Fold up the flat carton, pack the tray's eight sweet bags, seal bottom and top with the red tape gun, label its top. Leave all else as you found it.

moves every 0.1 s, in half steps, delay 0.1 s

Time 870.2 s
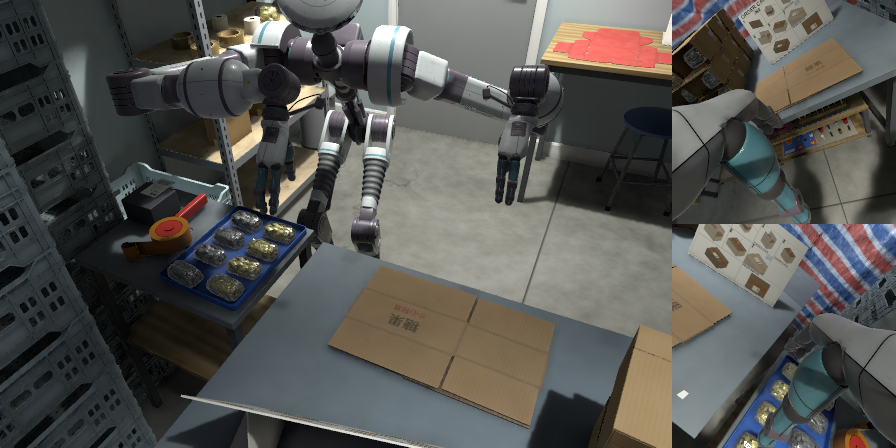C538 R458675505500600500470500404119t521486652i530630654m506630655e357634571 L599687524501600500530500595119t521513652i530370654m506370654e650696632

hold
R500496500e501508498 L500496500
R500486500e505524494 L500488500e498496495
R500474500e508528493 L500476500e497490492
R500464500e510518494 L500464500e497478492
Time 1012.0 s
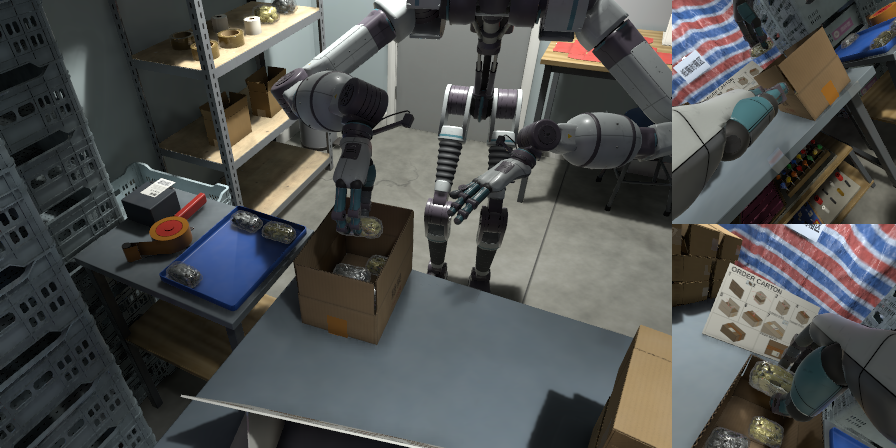C538 R504667458503597476461479411039t521529653i530587655m506589654e464654596 L583705510476593473573535559035t572372592i538323620m506311626e729674554

R502632492e515550520
R498624490e515542519
R499622488e523544513
R502618486t501509498i500493498e526544506
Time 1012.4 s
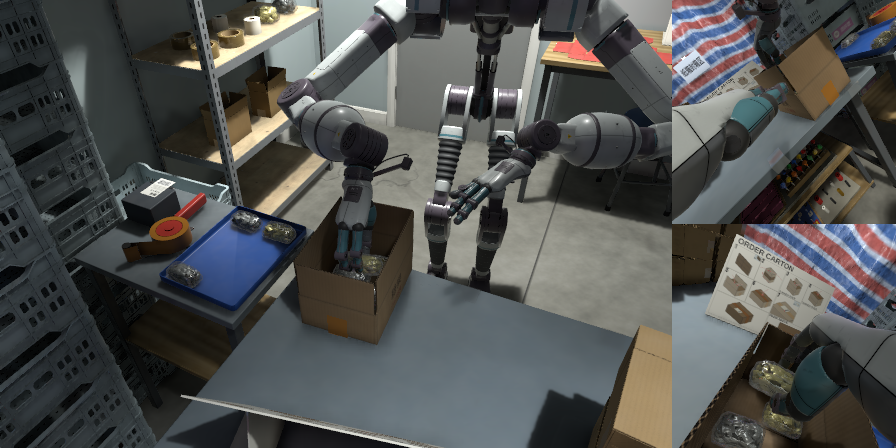C538 R504695456503597476461480410039t521529653i530587655m506589654e468664599 L582705510477594473573535559035t572372592i538323620m506311626e729674554

R503594484t500503500i500498500m500499500e524536501
R502564486t500499500i500501500m500501500e519524498
R501544489e515516496
R502536492i500501500m500501500e512514497
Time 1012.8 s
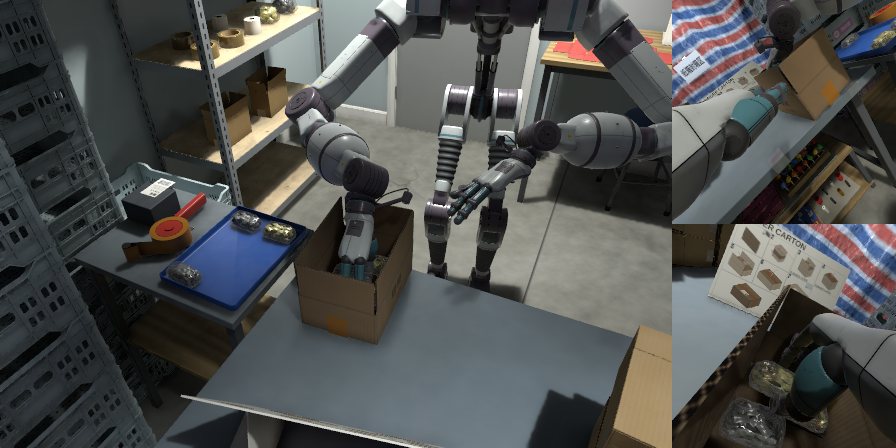C538 R505711453503597476461479410043t521527653i530589655m506590654e473670599 L582705510477594473573535559035t572372592i538323620m506311626e729674554

R500520496t500500499m500501500
Rt500498500i500503500m500503500
Rt500493500i500507500m500507500
R499494502t500491501i500509500m500509500
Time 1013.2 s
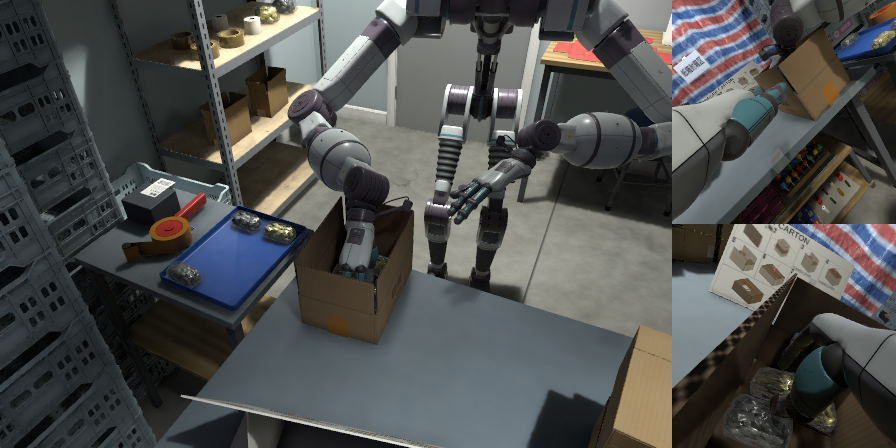C538 R505714452503597476461479410048t521525653i530592655m506594655e473671599 L582705510476593473573535559035t572372592i538323620m506311626e729674554

R499462511t500487500i500509500m500509500
R498424519t500492500m500505500
R497402521t500497500m500501500e471462504
R500398518e473458496
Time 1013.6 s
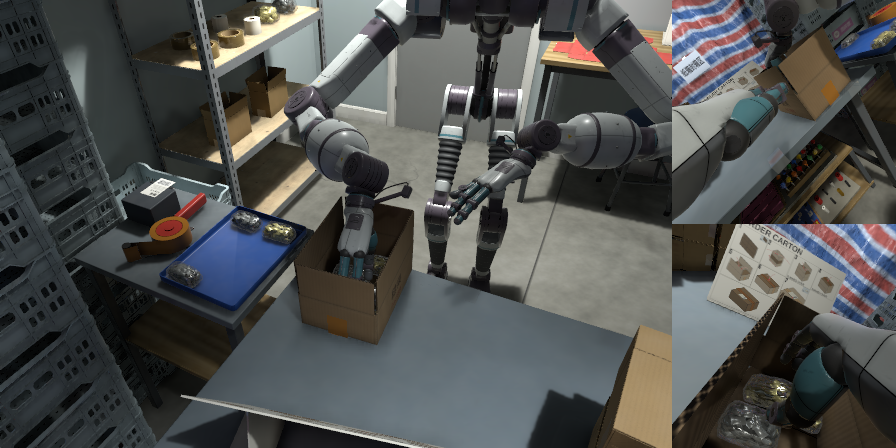C538 R505700455503597475461479411067t521514653i530601655m506602655e469666600 L582705510476593473573535559035t572372592i538323620m506311626e729674554

R499386511e477456487
R499384506e482454482
R491386509e481452484
R482402520e478456496
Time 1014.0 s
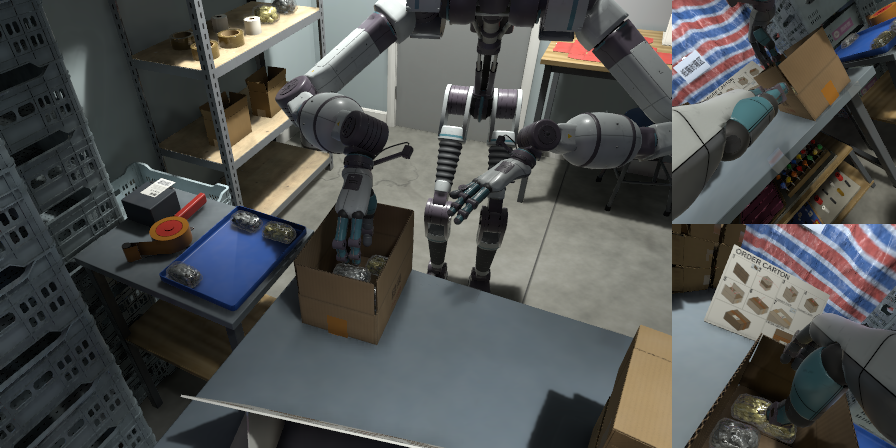C538 R504675458503597475461479411066t521515654i530601655m506601655e465656597 L583705510476593473573535559035t572372592i538323620m506311626e729674554

R460436543504502500500e467466526
R436468565506504501500e456470554
R420490579509504500500e449474578
R415498585509502500500e451472588
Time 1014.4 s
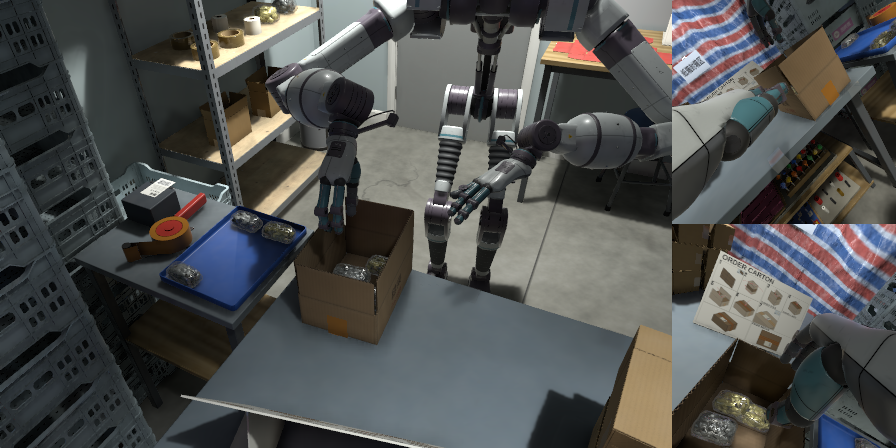C538 R491666471502598479459482411066t521515654i530601655m506601655e456650608 L583705510476594474573535559035t572372592i538323620m506311626e729674554

R415502585509502500500e453468593
R415506585509502500500e457466595
R415514585509504500500e462464597
R415518584507504499500
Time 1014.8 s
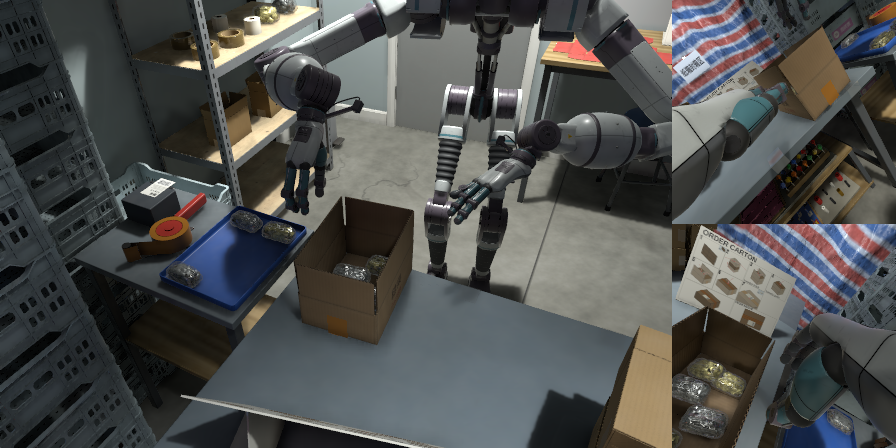C538 R473668490501599484457486411066t521515654i530601655m506601655e446642629 L583705510476593474573535559035t572372592i538323620m506311626e729674554

R416526582509504500500
R418534583509502500500
R419534581506502501500
R419534581506504501500
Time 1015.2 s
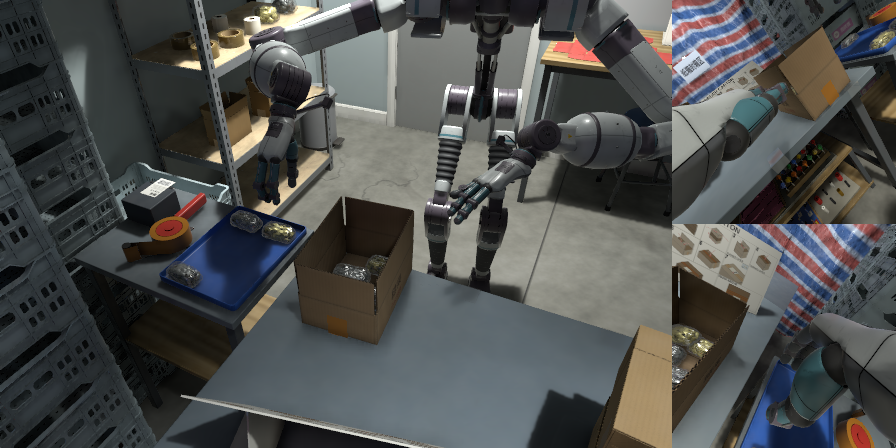C538 R454674508501599490455491411066t521515654i530601655m506601655e441633651 L582705510476593474573535559035t572372592i538323620m506311626e729674554

R419532581509504500500
R416532582509502500500
R417534580507502499500
R418534583507504499500
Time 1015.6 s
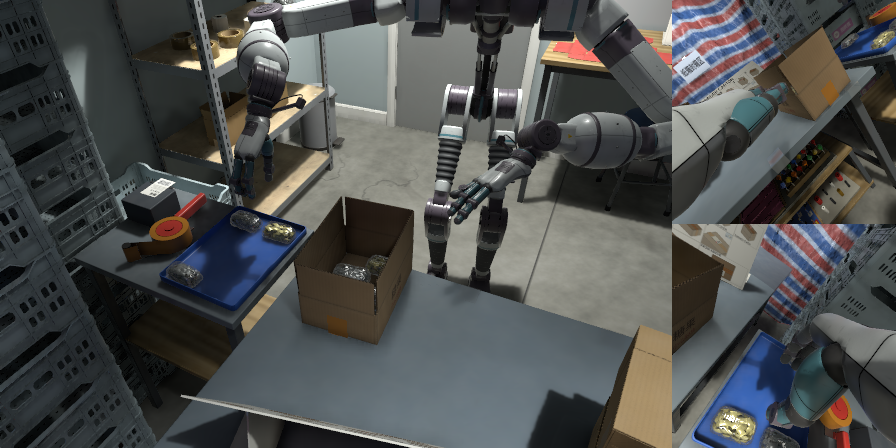C538 R436682526500600495453496412066t521515654i530601655m506601655e440620668 L582705510476593474573535559035t572372592i538323620m506311626e729674554

R418532583506504501500
R424530575506502501500
R453518546504502500500
R484508515
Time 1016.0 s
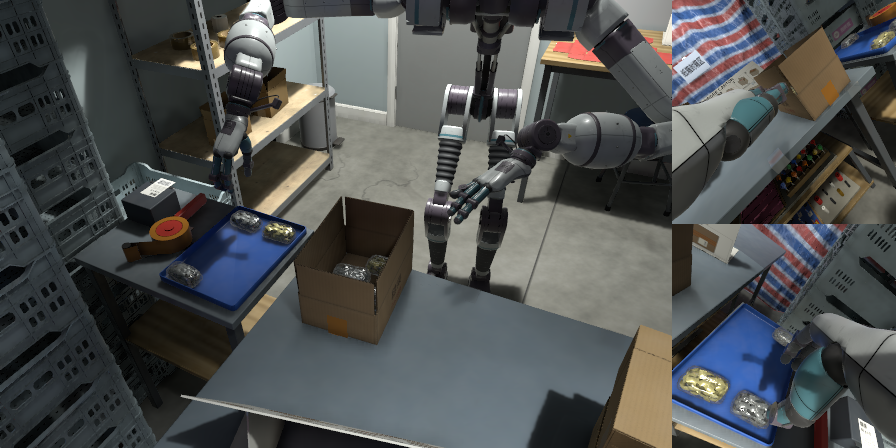C538 R422688542500600499451499413066t521515654i530601655m506601655e441607678 L582705510476593473573535559035t572372592i538323620m506311626e729674554

hold
R501500498
R500506500t500502500i500498500m500498500
R500542500500498500500t500503500m500499500
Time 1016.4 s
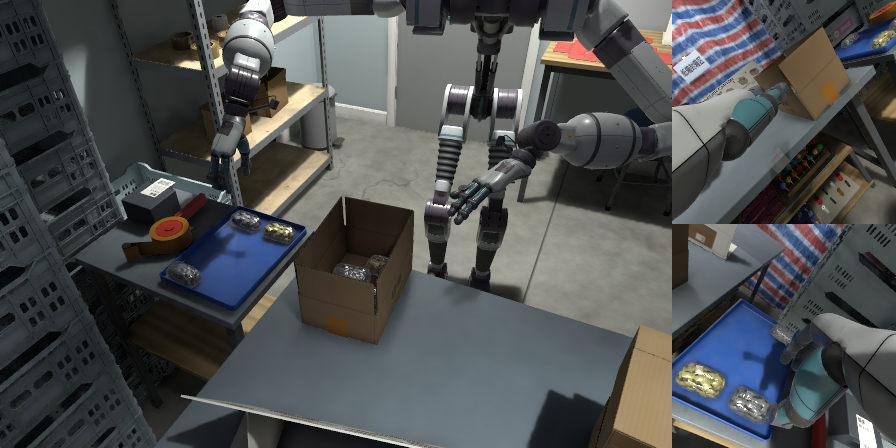C538 R421688542500600499451499413066t521515654i530601655m506601655e441607678 L583705510476594473573535559035t572372592i538323620m506311626e729674554

R498582499500496500500t501508499i500496499m500498499
R496602498500494500500t500501500i500499500m500499500
R496600498500494500500t500499500
R498588499i500501500
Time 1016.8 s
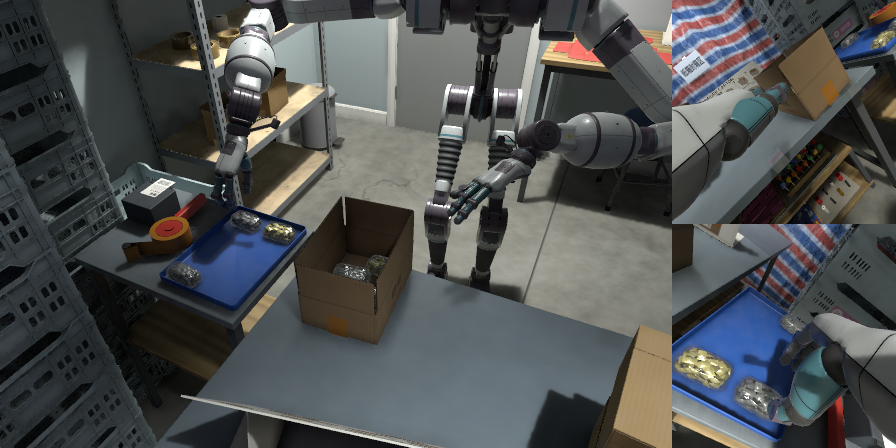C538 R421708542500600500455500411060t522518653i530599655m506599654e441616674 L582705510477594473573535559035t572372592i538323620m506311626e729674554

R499568497e501530485
R494546488
R490526480
R494524486
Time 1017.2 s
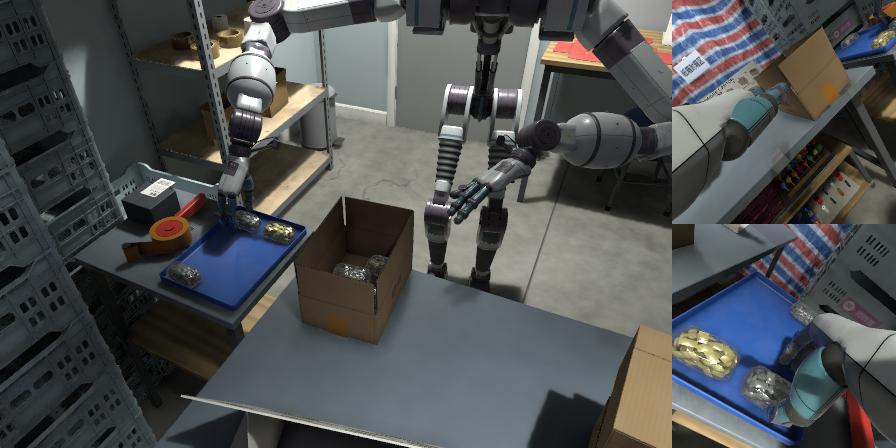C538 R420719539500600500455500411062t521517653i530599655m506599655e441623670 L583705510476593473573535559035t572372592i538323620m506311626e729674554

R498522495t500502500i500498500m500498500
R500514500t500505500i500495500m500495500
Rt500509500i500492500m500491500
Rt500511500i500490500m500490500
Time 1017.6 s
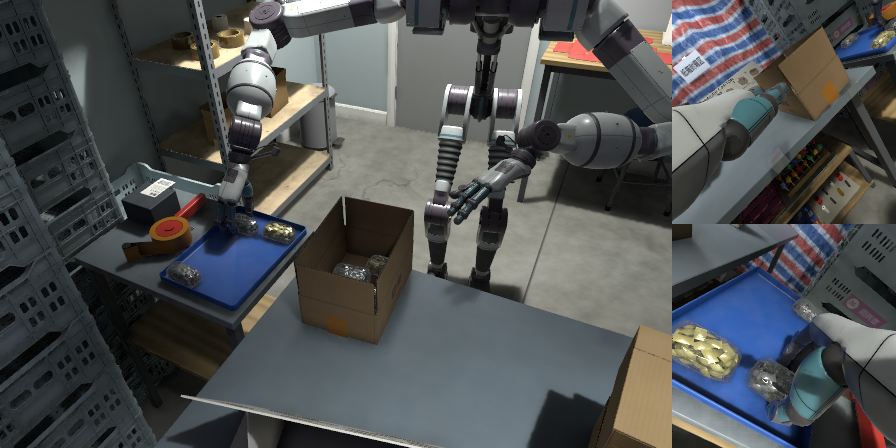C538 R419722539500600500455500411053t521521653i530594655m506594655e441625669 L582705510477593473573535559035t572372592i538323620m506311626e729674554

Rt500500499i500499500m500499500
Rt500504499i500498499m500501499
Rt501510498i500495499m500499499
Rt501513498i500492499m500497499
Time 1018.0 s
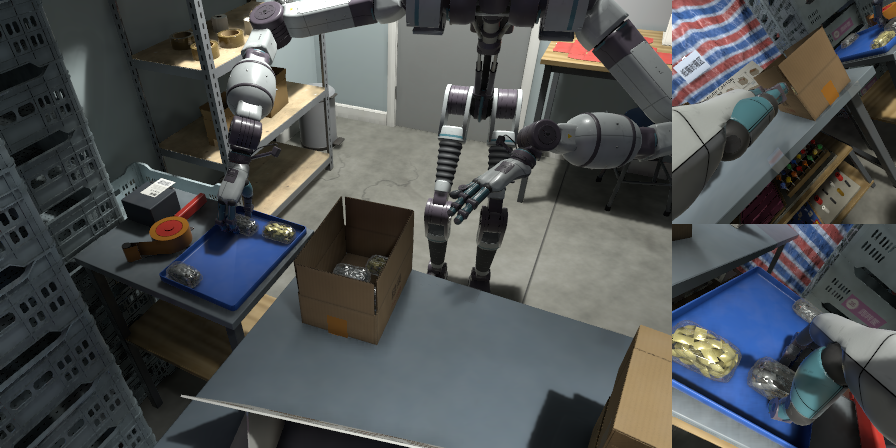C538 R419722539500600500455500411048t521524653i530592654m506592654e441625669 L582705510477594473573535559035t572372592i538323620m506311626e729674554

hold
Rt501513498i500490498m500494499
hold
Ri500490498
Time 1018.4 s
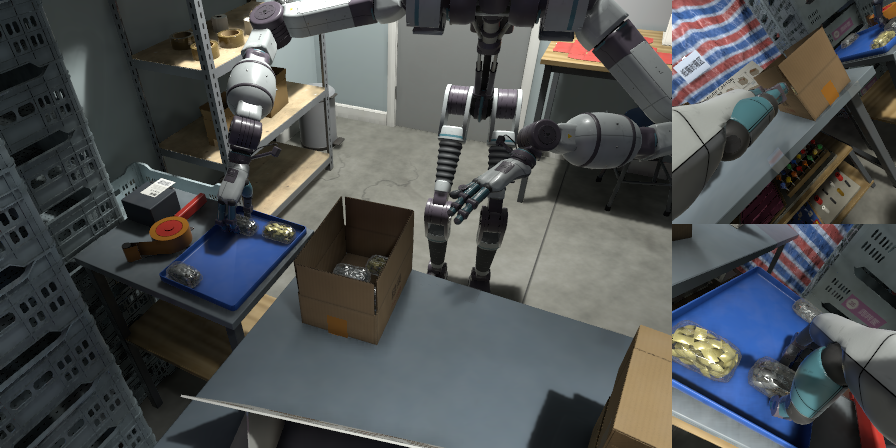C538 R419722539500600500455500411043t521526653i530590654m506590654e441625669 L582705510477594473573535559035t572372592i538323620m506311626e729674554

R498494499t501512498
R500466500
R500432500
R500398500t501513498i499491499m500496499
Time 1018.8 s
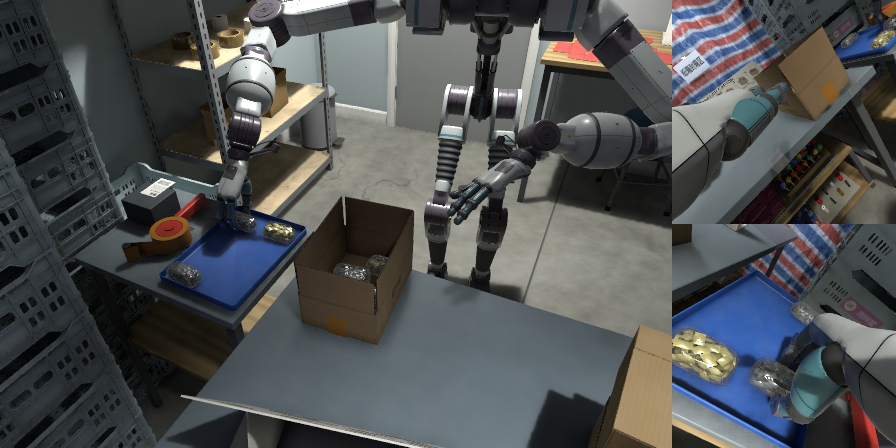C538 R419715538500600499455499411041t521527653i530589654m506588654e441622671 L582705510477594473573535559035t572372592i538323620m506311626e729674554

R502380501
R504374500
R508380497
R517394488
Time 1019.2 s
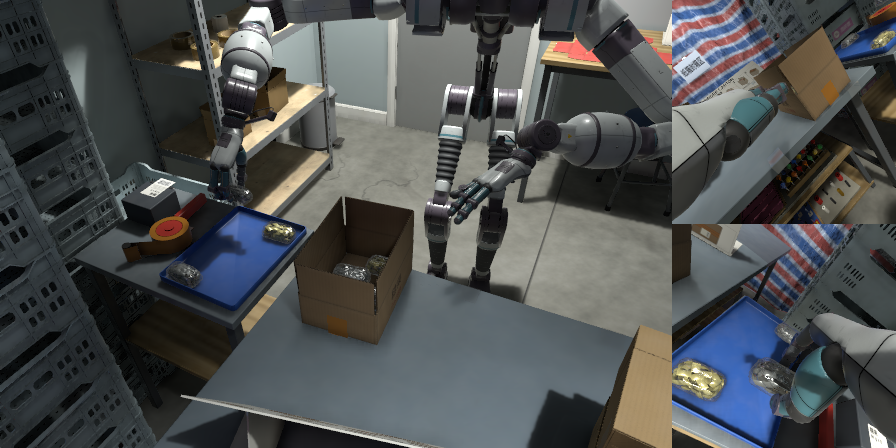C538 R420689538500600499455499411040t521528653i529588654m505588654e440611675 L583705510476593473573535559035t572372592i538323620m506311626e729674554

R531408477503498499500
R549428462506498496500
R564446451512498494500
R579468438514496494500e497568414
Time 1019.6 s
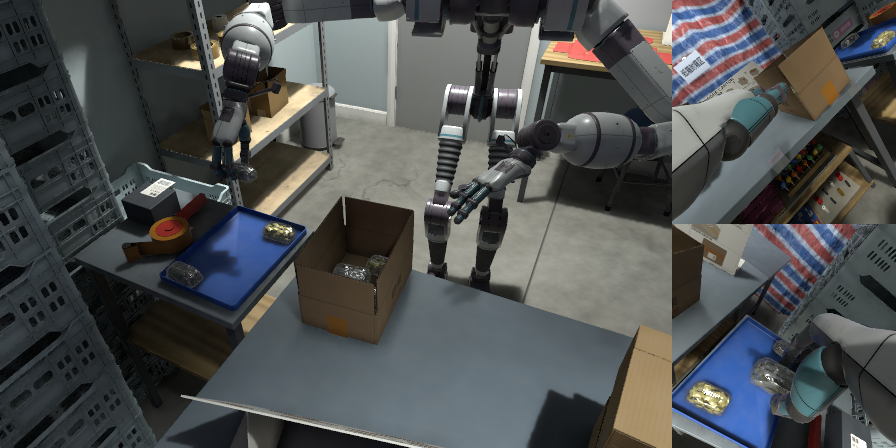C538 R430672531502600503456504410039t521528653i529588654m505588654e440616668 L583705510477593473573535559035t572372592i538323620m506311626e729674554

R590480428514496494500
R600486422513498495500
R603490421513498495500
R603490421513496495500
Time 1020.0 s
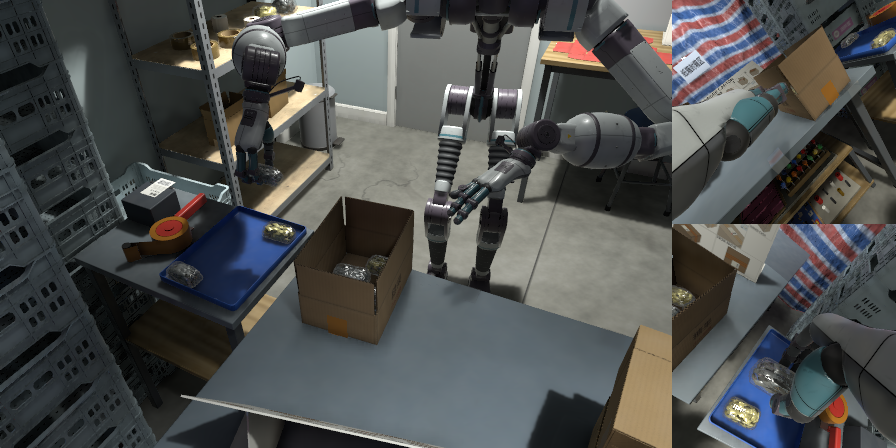C538 R451668515506599513458515410039t521529653i529588654m505588654e441632644 L582705510477594473573535559035t572372592i538323620m506311626e729674554

R603490421514496494500e529538370
R604492421514498494500e535528372
R603490423513498495500e542522371
R603492423513496495500e549518375
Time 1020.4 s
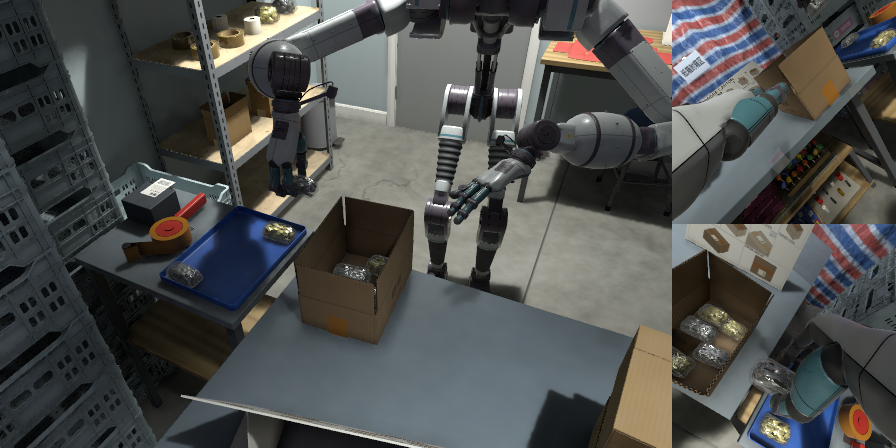C538 R474666499511597524461526412039t521529653i529588654m505588654e449639616 L582705510477594473573535559035t572372592i538323620m506311626e729674554

R603490421513496495500e554508377
R602490422513498495500
R596492429512498494500
R559494455
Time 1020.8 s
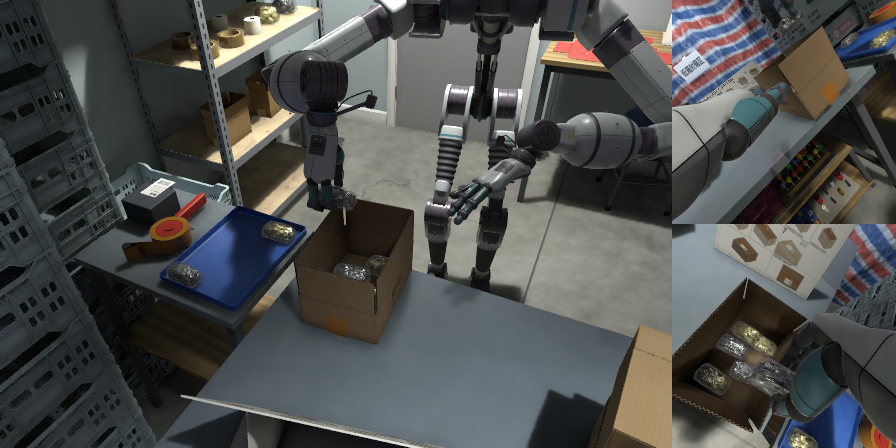C538 R496664482514593534464537414039t521529653i529588654m505588654e462640590 L583705510477594473573535559035t572372592i538323620m506311626e729674554

R519498487
R496498503500500500500
hold
hold
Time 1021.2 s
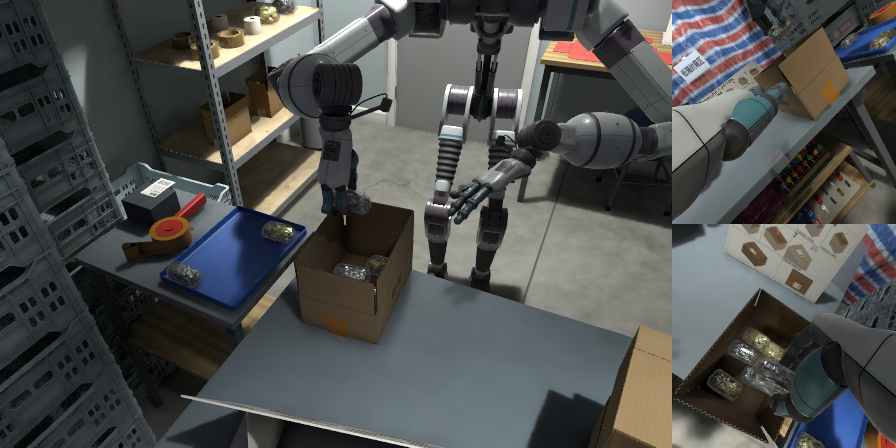C538 R498664481514593535465538414039t521529653i529588654m505588654e463640587 L582705510477593473573535559035t572372592i538323620m506311626e729674554

R504554502
R504606506
R503632512500500500500e499552535
R501626512e499546535
